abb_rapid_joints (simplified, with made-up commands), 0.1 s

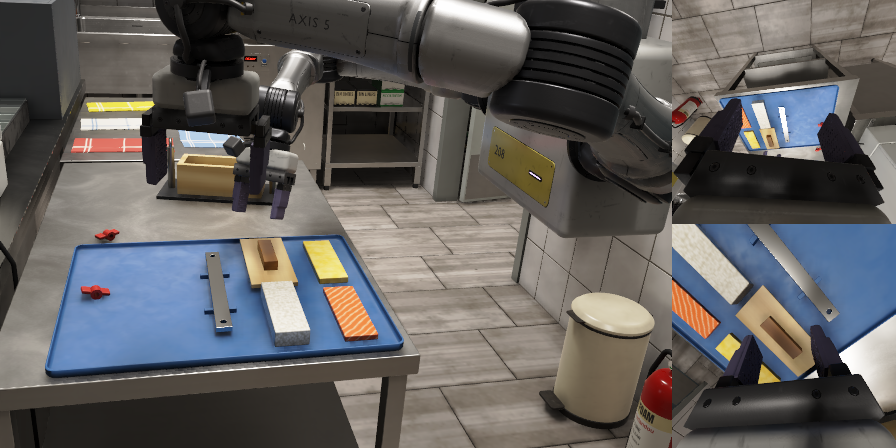R joints 89 49 -98 119 -100 62 15, 481 -151 969, 20 30 -93, 84 -55 0, 61. L joints 118 39 -109 80 112 -92 110, 592 269 1179, 1 -2 -100, 95 -31 1, 94. Torso joints 324. Base. Camera 633 960 1415, -23 -89 -39, -97 23 6
T_ROB_R: MoveAbsJ [89.0,49.0,-97.8,119.0,-100.3,62.2,15.2], v10, fine, tool0;
T_ROB_R: g_MoveTo 61.0;
T_ROB_L: MoveAbsJ [118.5,39.2,-109.1,80.0,111.9,-92.5,109.9], v10, fine, tool0;
T_ROB_L: g_MoveTo 94.0;
Set_torso [324.3];
Set_base [0.0,0.0,0.0];

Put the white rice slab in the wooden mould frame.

T_ROB_R: MoveAbsJ [88.0,41.1,-98.8,116.4,-99.6,60.6,10.2], v400, fine, tool0;
T_ROB_L: MoveAbsJ [118.4,39.2,-109.1,80.0,111.9,-92.4,109.9], v10, fine, tool0;
Set_base [0.0,-0.2,0.0];
